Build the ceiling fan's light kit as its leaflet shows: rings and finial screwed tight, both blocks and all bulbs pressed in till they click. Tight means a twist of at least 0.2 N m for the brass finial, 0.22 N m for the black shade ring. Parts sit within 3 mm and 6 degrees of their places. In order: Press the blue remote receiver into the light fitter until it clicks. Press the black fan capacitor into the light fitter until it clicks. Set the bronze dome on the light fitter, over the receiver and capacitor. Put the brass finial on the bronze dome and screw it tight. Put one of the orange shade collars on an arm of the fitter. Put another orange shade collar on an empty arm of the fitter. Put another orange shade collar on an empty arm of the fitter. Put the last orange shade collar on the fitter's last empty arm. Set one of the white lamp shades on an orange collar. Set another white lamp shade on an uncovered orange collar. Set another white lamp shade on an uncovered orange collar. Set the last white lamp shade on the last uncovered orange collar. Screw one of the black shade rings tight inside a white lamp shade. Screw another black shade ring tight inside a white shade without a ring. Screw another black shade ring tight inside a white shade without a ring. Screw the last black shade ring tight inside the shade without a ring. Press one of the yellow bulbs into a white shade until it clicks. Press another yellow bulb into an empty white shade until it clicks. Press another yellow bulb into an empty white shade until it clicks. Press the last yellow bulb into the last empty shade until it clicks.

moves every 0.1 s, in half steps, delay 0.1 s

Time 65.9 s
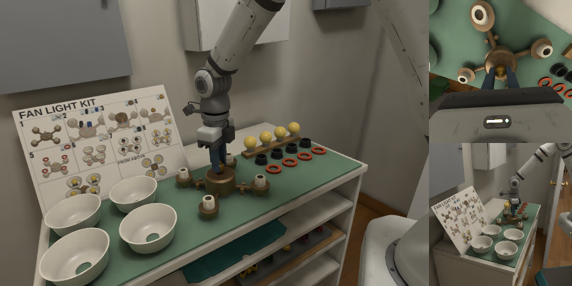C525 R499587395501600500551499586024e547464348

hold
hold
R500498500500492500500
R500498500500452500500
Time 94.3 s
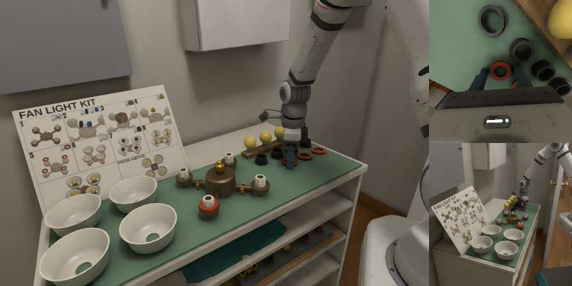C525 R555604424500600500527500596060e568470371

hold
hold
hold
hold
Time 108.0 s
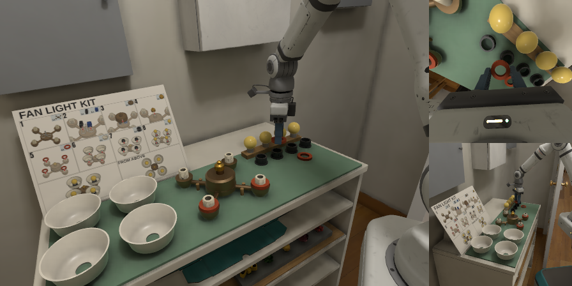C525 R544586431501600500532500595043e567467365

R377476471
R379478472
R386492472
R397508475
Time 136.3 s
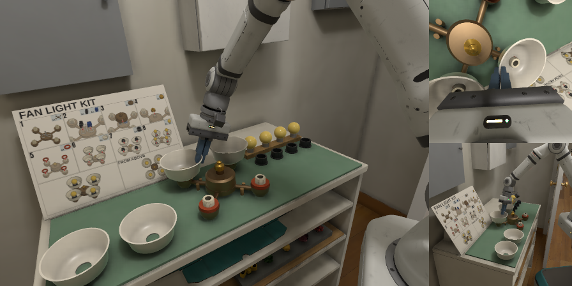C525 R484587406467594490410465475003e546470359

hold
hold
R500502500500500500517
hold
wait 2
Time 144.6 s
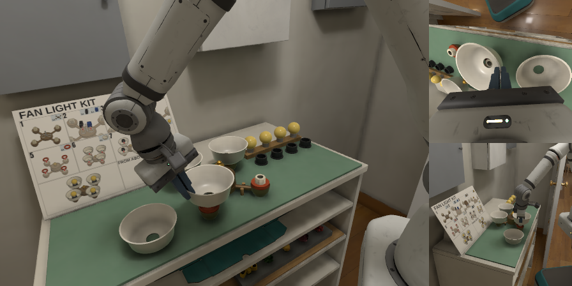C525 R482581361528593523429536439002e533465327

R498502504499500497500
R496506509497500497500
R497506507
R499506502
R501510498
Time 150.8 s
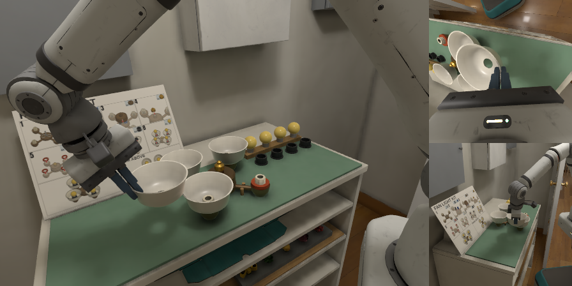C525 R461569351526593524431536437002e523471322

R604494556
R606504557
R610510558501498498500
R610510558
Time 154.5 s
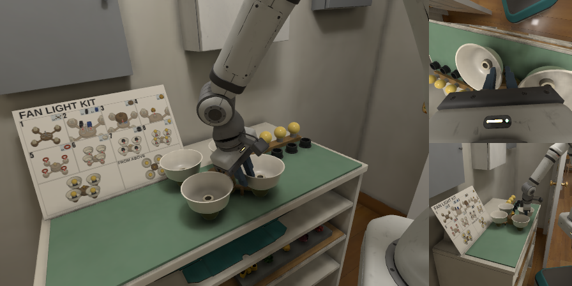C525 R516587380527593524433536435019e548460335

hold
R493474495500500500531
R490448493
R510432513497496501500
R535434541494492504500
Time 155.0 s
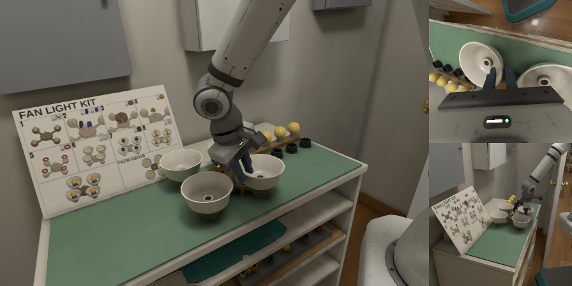C525 R515582379527593524433536435020e551458333

R557460570491490507500
R570490585489488506500
R575510593489486506500
R577516594489486506500
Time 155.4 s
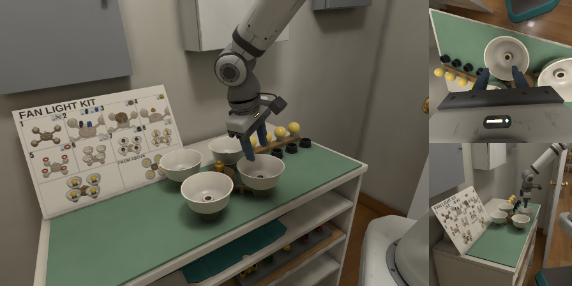C525 R526573392522596519437529428050e562455333

R580518593491486505500
R577520594491484505500
R577520594491484507500
R578518592491486507500
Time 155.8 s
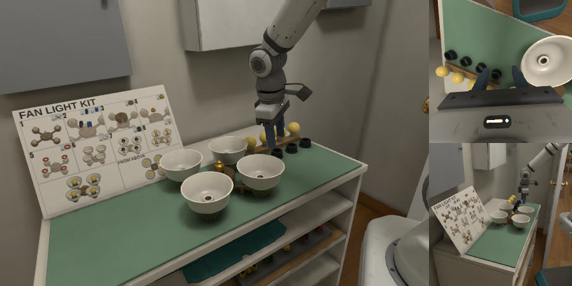C525 R542577412515598513444519419050e566457344

R578518592492486508500
R577520594492484508500
R577520594491484507500
R578520592492486509500
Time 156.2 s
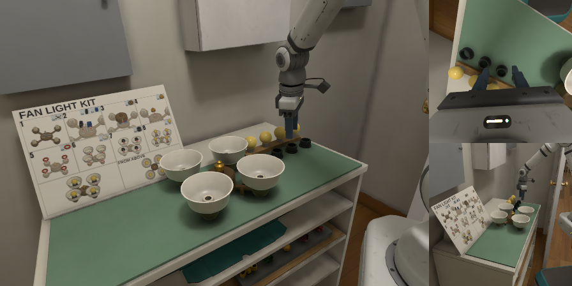C525 R559581432508599507453510412050e571463359

R574524586492486508500
R565530576493488506500
R541536552496492505500
R519536526
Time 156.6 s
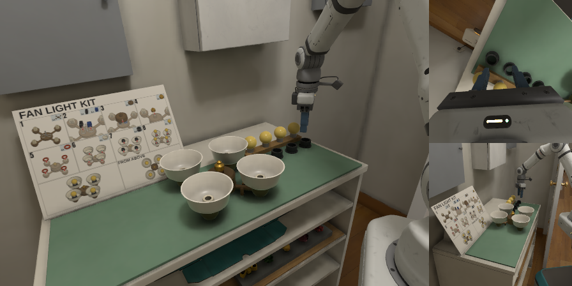C525 R574586450501600500462501408050e579472375

R506524507502498501500
R502512501
hold
R500502500
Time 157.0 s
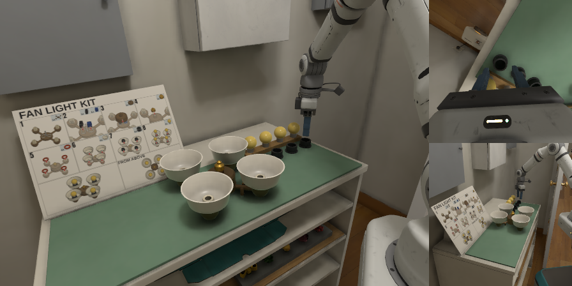C525 R577591454500600500463500407050e580476380

hold
hold
hold
R500522500
R500544500
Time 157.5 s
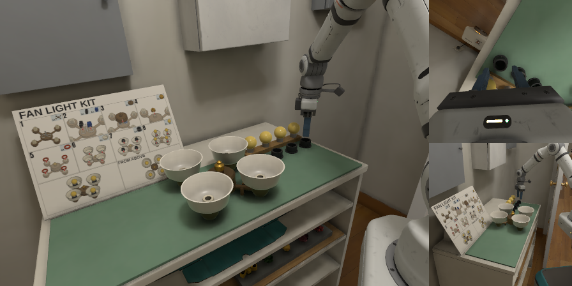C525 R577592454500600500463500407050e580476380

R500550500
R500540500
R500524500
hold
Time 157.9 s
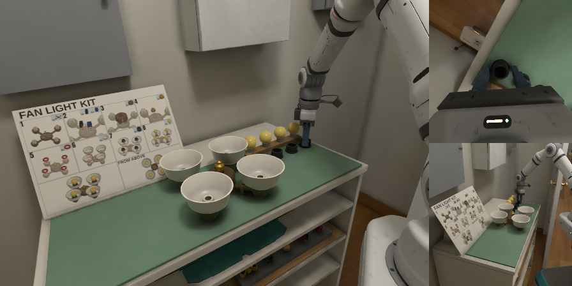C525 R577602454500600500463500407050e580481384

hold
hold
R500500500500500500460
R500500500500500500460
R500500500500500500460
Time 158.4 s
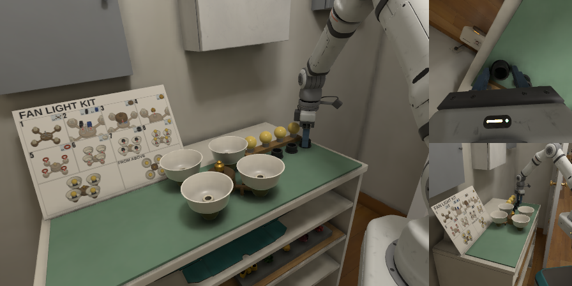C525 R577602454500600500463500407050e580481385

R500500500500500500460
R500500500500500500463
hold
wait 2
R497474497500498500500
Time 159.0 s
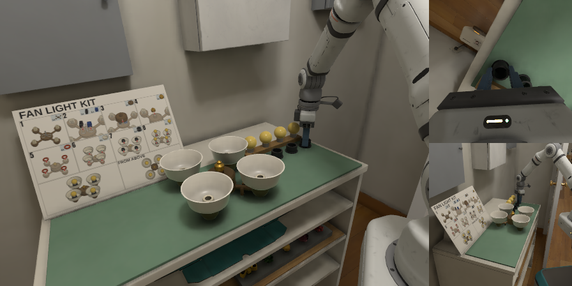C525 R577602454500600500463500407035e580481385

R490450489500490500500
R474440465500466500500
R456444442500442500500
R439452424498424499500
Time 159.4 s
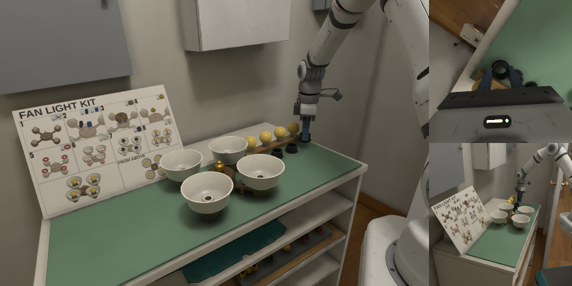C525 R574594450500600500475500403035e579476379

R429462413498414499500
R426468409500410500500
R429470408500408500500
R429470408497408501500
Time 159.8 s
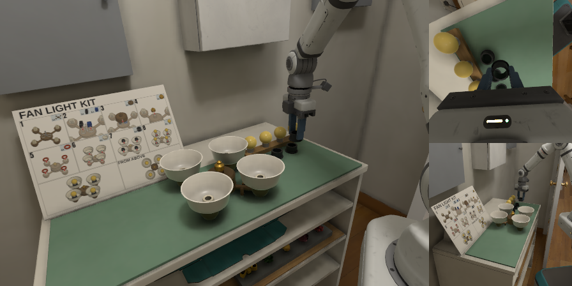C525 R560585433501600500535500406035e573465364

R427470407497408501500
R427468407499408502500
R427468407499410502500
R426468409500410500500
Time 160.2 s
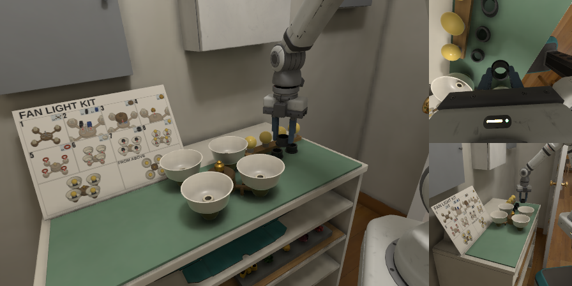C525 R544578413500600500587500451035e569458348

R428472410498410499500
R435482418497418501500
R447494431497432501500
R465508459499458502500
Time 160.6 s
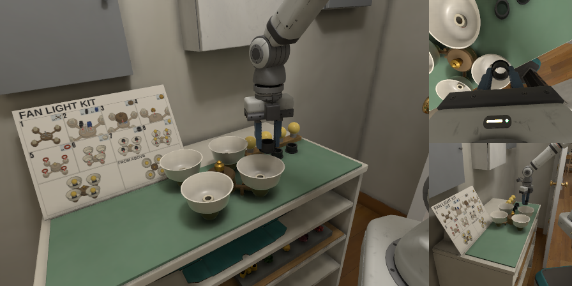C525 R530573394501600500599499514035e568454335

R484518482499482502500
R494520498
R500516500
R500512500500500500500
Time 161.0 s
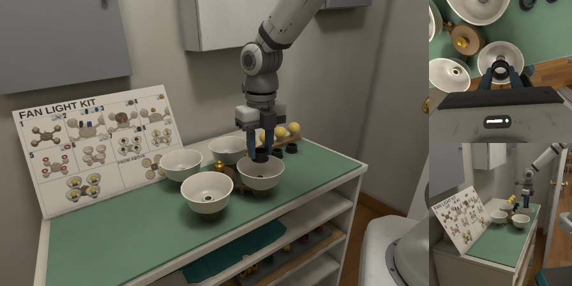C525 R525576388500600500594500533035e567454334

R500506500
R500504500
hold
hold
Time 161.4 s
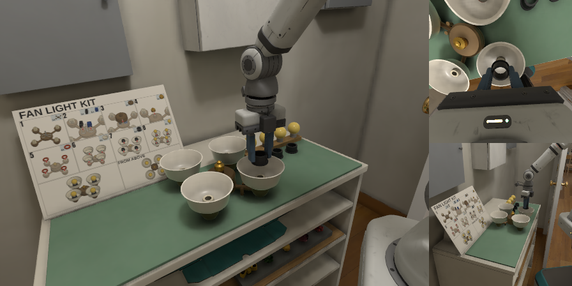C525 R525577388500600500594500534035e566455335

hold
hold
R502520501
R503540499
R503546499
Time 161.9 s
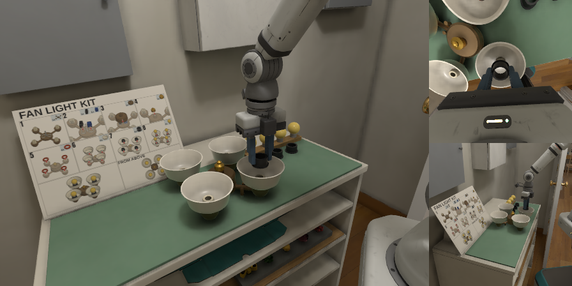C525 R525580388500600500594500533035e565455336

R500540500
R501530498
R500520500
R502514501
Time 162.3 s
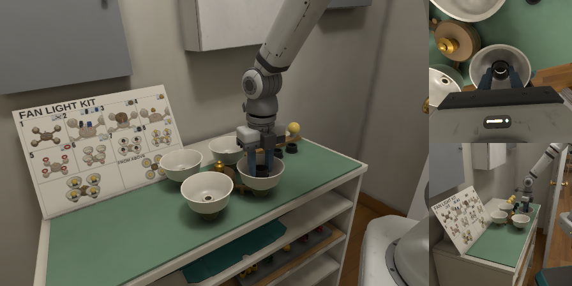C525 R525588388500600500594500533035e561457341

R502512501
R500508500
R502504501501500498500
hold
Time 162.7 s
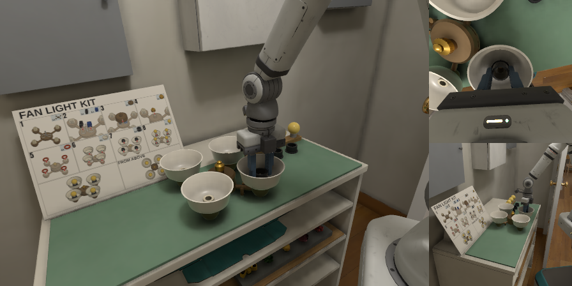C525 R525590388500600500594500533035e560458343

hold
R500502500501546498500
R500502500501592498500
R500502500500608500500
R502502501500610500500
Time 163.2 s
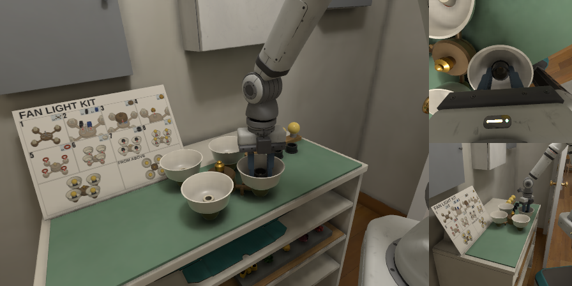C525 R525590388500600500600500491035e560458343

R502502501500612500500
R502502501498612499500
R502502501498610499500
R502502501500610500500
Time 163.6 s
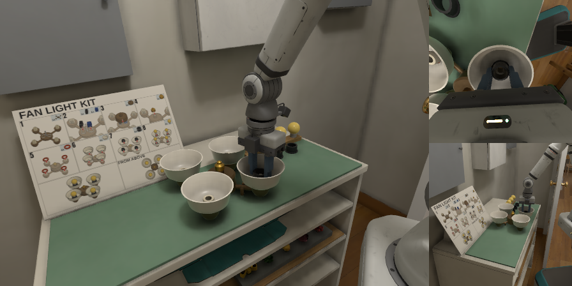C525 R525590388500600500562500421035e560458343

R502502501500612500500
R502502501498612499500
R502502501500612500500
R502502501500610500500
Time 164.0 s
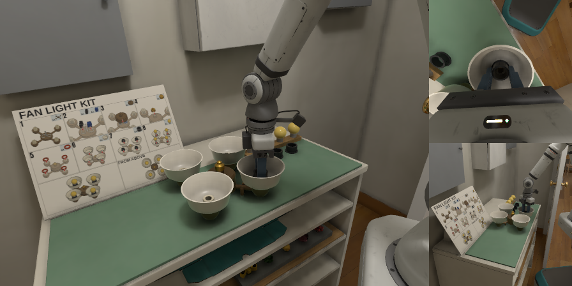C525 R525590388500600500485500401035e560458343

R502502501500610500500
R502502501500612500500
R502502501499612502500
R502502501499612502500
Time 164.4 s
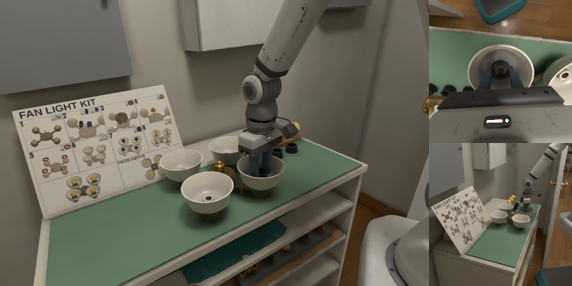C525 R525590388501600500417501444035e560458343

R502502501500610500500
R502502501500610500500
R502502501500612500500
R502502501500612500500
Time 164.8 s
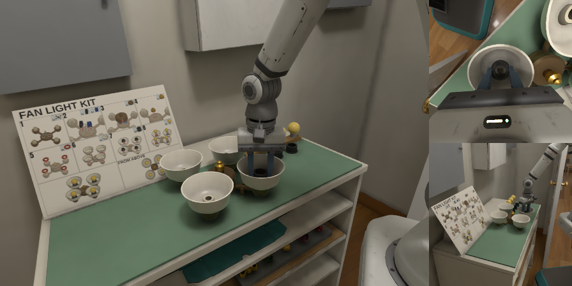C525 R525591388501600500402501522035e560458343

R502502501500612500500
R502502501500612500500
R500502500502610501500
R500502500502610501500
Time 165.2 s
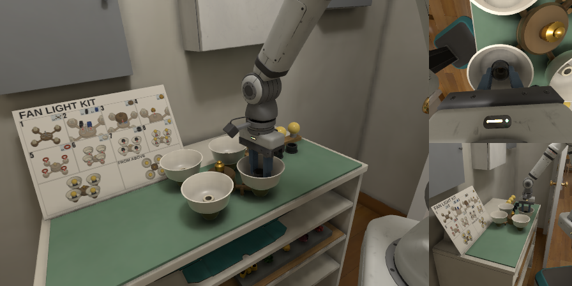C525 R525591388501600500450501587035e559458343

R500502500500612500500
R500502500500612500500
R500502500502610501500
R500502500502604501500
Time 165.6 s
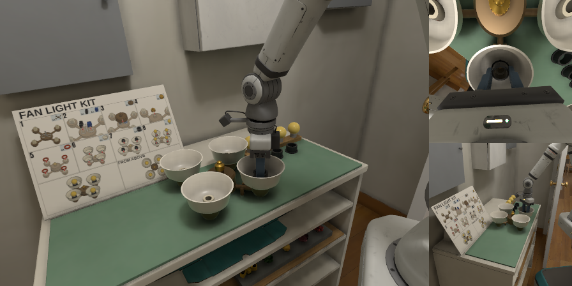C525 R525591388501600500529500596035e559458343

R500502500500566500500
R500502500500524500500
hold
hold
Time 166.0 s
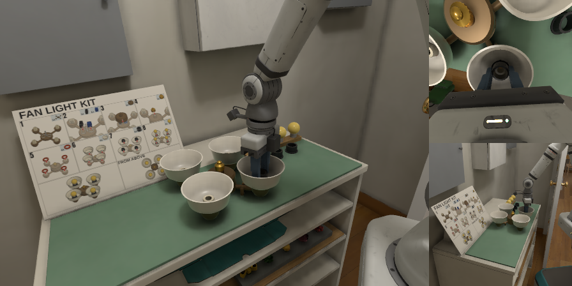C525 R525591388500600500563500577035e560458343

R500502500500500500510
R500502500500500500509
hold
hold
R500498500500476500500
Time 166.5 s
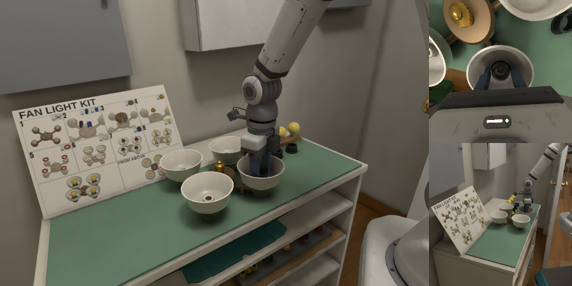C525 R525591388500600500563500577044e559458344

R500498500500430500500
R500500500500396500500
R500500500500386500500
R500500500500386500500
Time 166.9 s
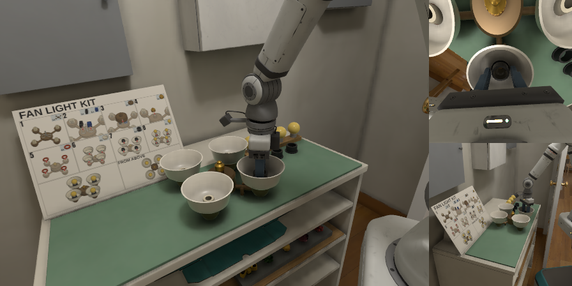C525 R525591388501600500513500599044e559458343

R500500500500386500500
R500500500500386500500
R500500500500386500500
R502498501500386500500
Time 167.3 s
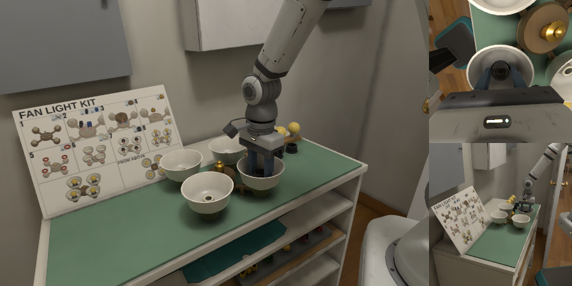C525 R525591388501600500434501575044e559458343

R502498501500384500500
R500500500500384500500
R500500500500386500500
R500500500500386500500
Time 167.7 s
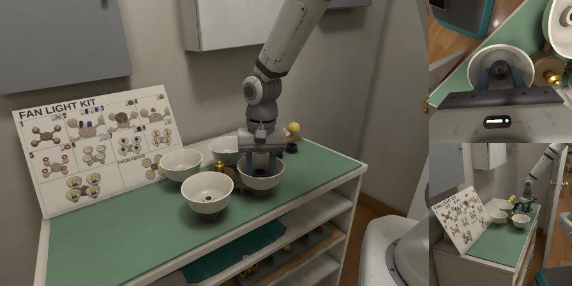C525 R525591388501600500400501499044e559458343

R500500500500386500500
R500500500500386500500
R500500500500386500500
R500500500500386500500
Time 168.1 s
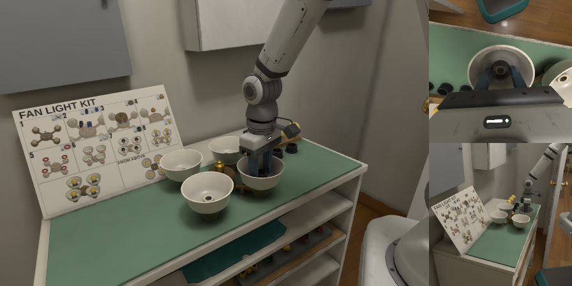C525 R525591388500600500435500424044e560458343

R500500500501386498500
R500500500501384498500
R500500500500384500500
R500500500500386500500
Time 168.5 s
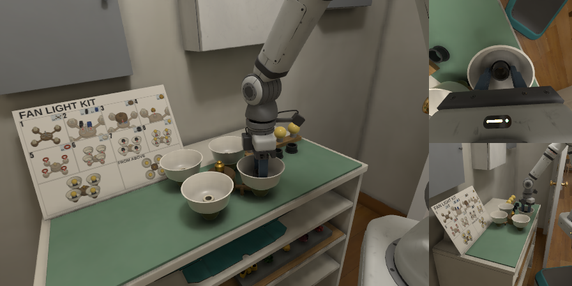C525 R525591388501600500516500401044e559458343

R500500500500386500500
R501500498500412500500
R500498500500456500500
R500498500
